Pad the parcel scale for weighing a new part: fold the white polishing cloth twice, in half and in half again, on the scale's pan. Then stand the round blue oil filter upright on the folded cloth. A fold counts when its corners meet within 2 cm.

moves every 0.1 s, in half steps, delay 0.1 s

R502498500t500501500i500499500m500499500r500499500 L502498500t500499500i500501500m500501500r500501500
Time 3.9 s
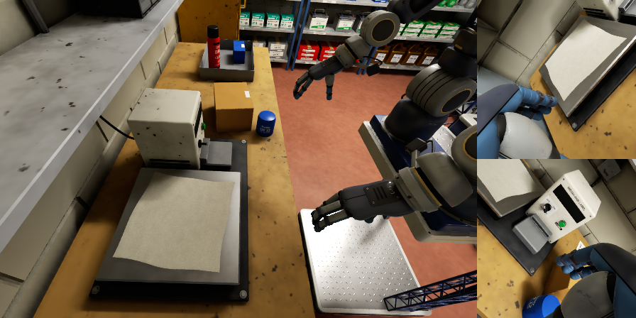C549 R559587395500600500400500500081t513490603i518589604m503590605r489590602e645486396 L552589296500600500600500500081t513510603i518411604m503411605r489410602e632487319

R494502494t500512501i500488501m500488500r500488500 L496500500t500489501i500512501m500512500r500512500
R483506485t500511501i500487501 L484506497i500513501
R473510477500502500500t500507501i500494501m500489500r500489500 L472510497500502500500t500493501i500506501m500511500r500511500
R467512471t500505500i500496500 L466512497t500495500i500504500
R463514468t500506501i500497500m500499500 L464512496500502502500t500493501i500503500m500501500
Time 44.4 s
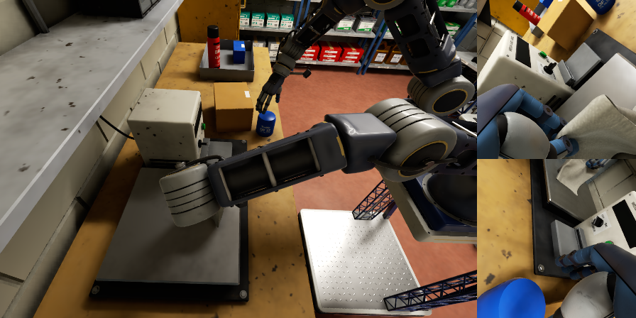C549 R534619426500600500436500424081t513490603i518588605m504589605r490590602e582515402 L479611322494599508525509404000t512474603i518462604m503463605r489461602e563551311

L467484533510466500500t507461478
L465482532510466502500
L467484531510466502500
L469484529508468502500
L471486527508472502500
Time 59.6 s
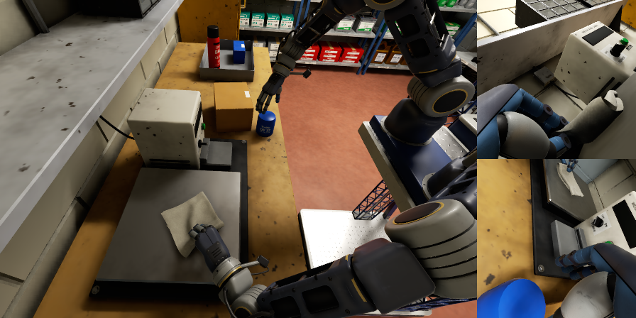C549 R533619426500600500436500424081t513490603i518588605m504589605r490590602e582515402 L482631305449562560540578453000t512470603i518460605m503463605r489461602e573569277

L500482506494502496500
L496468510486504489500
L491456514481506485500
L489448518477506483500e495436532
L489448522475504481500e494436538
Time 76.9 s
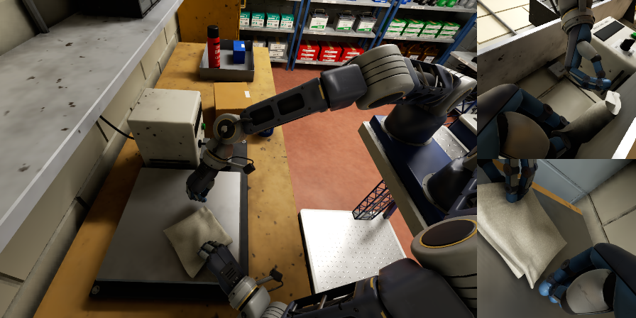C549 R481628329498600499427498432000t511545598i518540602m502548604r489551603e572548354 L488632295442559557542581459000t512470603i518461605m503462605r489461602e578567270

R507470514i501515503m500508501
R506484508i499507501m501503500
hold
Ri499501500
hold
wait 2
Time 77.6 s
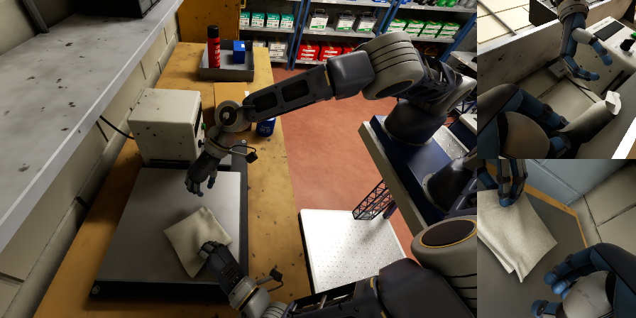C549 R481624331499600499427498432020t512523605i518556605m503555605r489556602e573545354 L488632295442559557542581459000t512470603i518461605m503462605r489461602e578567270

hold
R498506498t500506500i500495500m500495500r500494500
R494516494
R488528491i500495500m500495500r501494500 Li496524485
R485536487t500505500i500495500m500494500r501494500
R487536485t500505500i500495500m500495500r500494500
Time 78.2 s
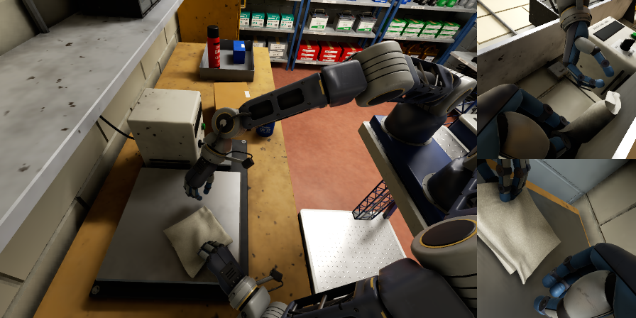C549 R479630329499600499427498432008t513529605i518550605m503550606r490549603e571552354 L488632295442559557542581459000t512470603i518461605m503462605r489461602e578567270

R493530486t500505500i500495500m500494500r500494500
R503516486t500505500i500494500m500494500r500495499
R511504486t500504500m500497500
R517498487500500500500t501511496i499493497m501496498
R519496487t503526488i499484493m501492496r500496500
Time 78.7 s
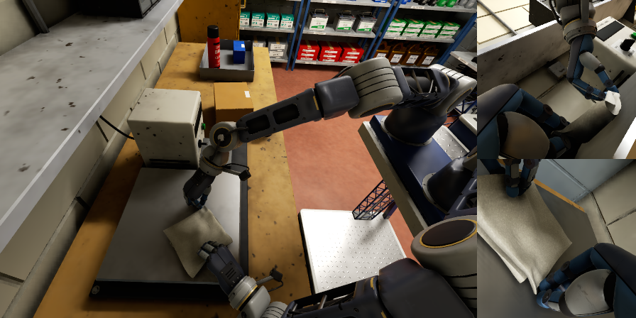C549 R479635325499600499427498432000t512535605i518543606m503542605r490542602e571555352 L488632295442559557542581459000t512470603i518461605m503462605r489461602e578567270

R517490487t506537476i498477487m501488493
R515488489t507537474i499475486m501488493
R515486489
R517488489t507533476i498476486r500499500
R519492487
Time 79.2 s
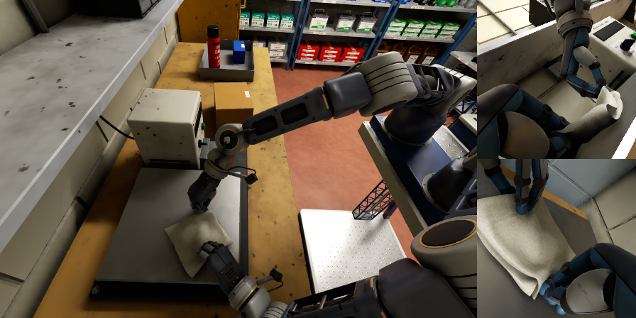C549 R483632321499600499427498432000t511543602i518540605m503541604r490538602e573551350 L488632295442559557542581459000t512470603i518461605m503462605r489461602e578567270

R521496485
R521496483t507530478
R519494483
R517482487
R514466493
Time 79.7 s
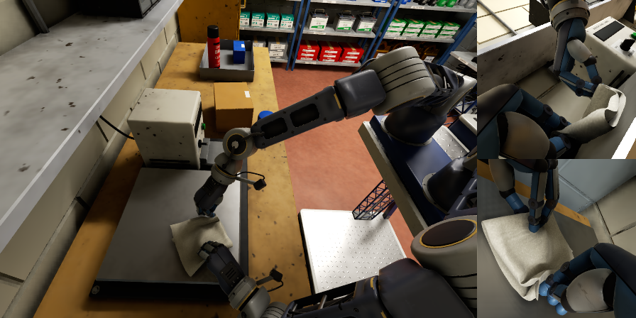C549 R488631316499600499427498432000t511547600i518538604m503541604r490538602e577547346 L488632295442559557542581459000t512470603i518461605m503462605r489461602e578567270

R510460498t507526480i498481489
R506466500
R504478500
Ri498482489
hold
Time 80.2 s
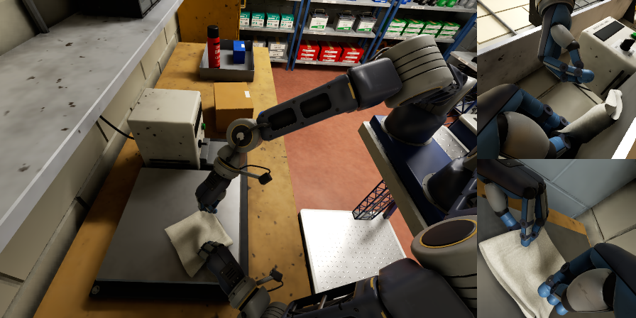C549 R489624316499600499427498432000t511549599i517537603m503541604r490538602e579543346 L488632295442559557542581459000t512470603i518461605m503462605r489461602e578567270

Rt506520486i498485491m502491495r500504500
Rt504514492i499489493m501493496
Rt503507498i500494496m501495498
Rt502499502i501499497m502498499
Rt501492505i501503500m502501501
Rt499489505i500506501
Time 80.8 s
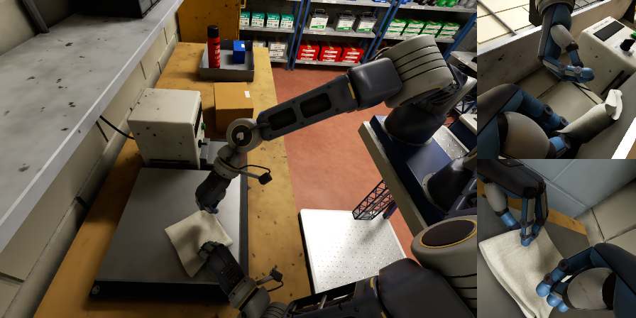C549 R489624316499600499427498432000t513548601i520538602m503539604r490542602e579543346 L488632295442559557542581459000t512470603i518461605m503462605r489461602e578567270

Rt498491503i500503501m500501500
Rt498489503i500503501m500501500
Ri501502501
Rt497489503
R504496506t497491504i501500501m500502501r500502501 L502496502
R509494518t496476505i502513504m499516504r499515504 L502492502498500498500
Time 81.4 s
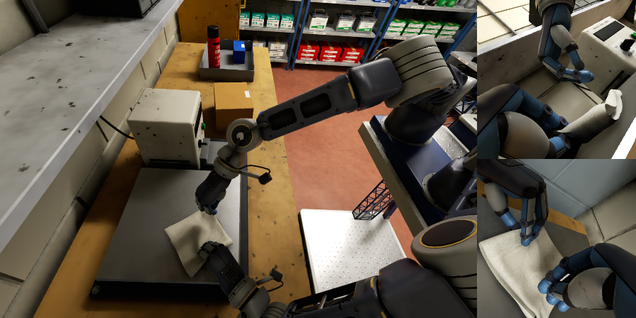C549 R489624316499600499427498432000t513547601i520540602m503540605r490542602e579543346 L488632295442559557542581459000t512470603i518461605m503462605r489461602e578567270

R518490535t495455504i504533505m499534505r499536503 L502486502494502496500
R530484557500498500500t494446501i504544502m498545502r499540500e507450532 L500480504490502492500e500472504
R539480576500496500500t499456497i502538498m500533499r501534496 L498474506488502489500
R542476588500496500500t502476496i499523496m501518497 L498470506487504487500
R546476592i496510497m501510497 L500470506485504485500
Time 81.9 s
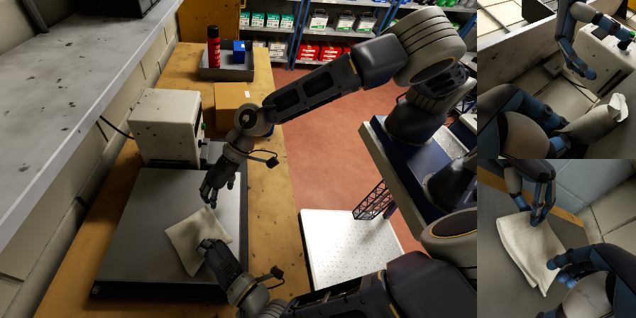C549 R495621330498600499428498431075t508496604i524584606m502583608r489585604e582529355 L487628296448567553547574452000t511470603i518461605m503462605r489461602e578558272

R548476594500496500500t502496499i495504499 L498470506485502485500
R548478594t502499500i496501500 L498470504485502487500
R546478592500496498500 L498468506485504487500
R546478592502496498500 L498468504485504485500
R544480594502496500500i499499500 L498470506485504485500
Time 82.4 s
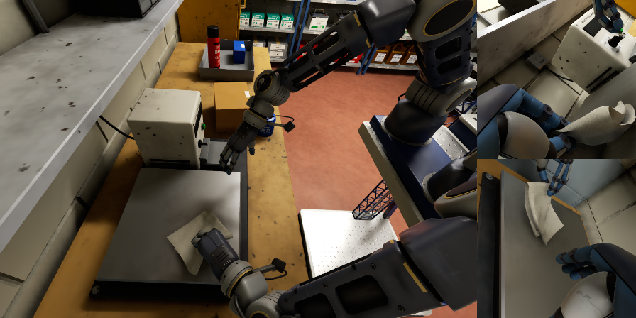C549 R508615356499600499430498428081t511489603i519590604m503590605r490590602e586515368 L486621297459580544555559441000t511470603i518461605m503462605r489461602e577546280

R544484596 L500472504485506487500
R542492596500498500500t501501500 L500472502484510489500
R538502596500496498500 L500472500484514489500
R536508598 L502474498484518491500
R536510600500498498500 L502472498484520491500
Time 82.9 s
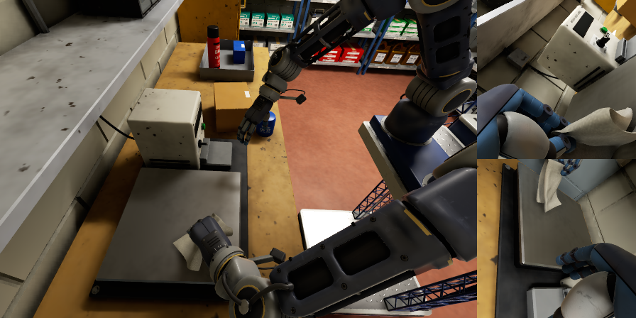C549 R519613382499600499433499426081t512490603i518589604m503590605r490590602e587510381 L486614297473590534554543428000t511470603i518461605m503462605r489461602e575541287

R536510600500496500500 L502472498484520491500
R536512598e484512541 L502474498484518491500
R534512598502498498500 L502476498484518489500
R534512598502498498500 L502476498486520489500
R532510594 L502476498486518491500
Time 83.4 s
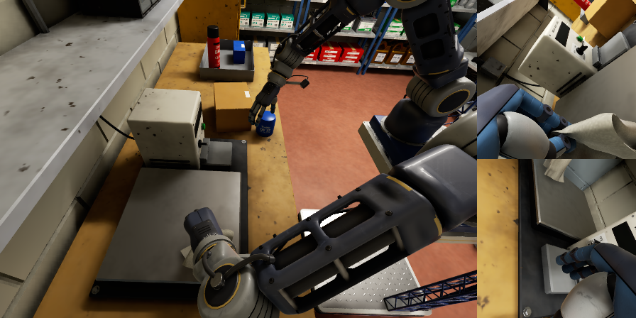C549 R528617410500600500434500425081t512490603i518589604m503590605r490590602e584513394 L487607295487596524543527414000t511470603i518461605m503462605r489461602e571544292

R528510581500498500500 L502478498486516493500
R521506559 L502484500492512496500
R514502535 L502490498496508498500
R507500516
hold
